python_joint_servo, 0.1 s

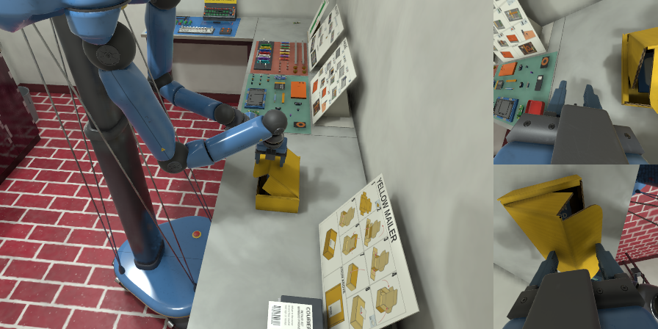R joints -19 9 102 19 -107 117, 451 -16 960, -5 31 -95, -100 2 6, 74. L joints -27 -22 111 -47 -64 24, 424 202 915, 68 38 -62, -2 -84 -54, 36. Torso joints 781. Base. Camera 478 -954 1773, -9 74 -66, 99 11 0
right.servo_j([-0.329, 0.160, 1.777, 0.330, -1.867, 2.039])
right.gripper.move(0.074)
left.servo_j([-0.478, -0.382, 1.942, -0.814, -1.120, 0.427])
left.gripper.move(0.036)
torso.move(0.781)
base.move(0.000, 0.000, 0.000)

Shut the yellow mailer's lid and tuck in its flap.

right.servo_j([-0.329, 0.160, 1.776, 0.331, -1.868, 2.040])
left.servo_j([-0.343, -0.269, 1.965, -0.524, -1.266, -0.039])
left.gripper.move(0.076)
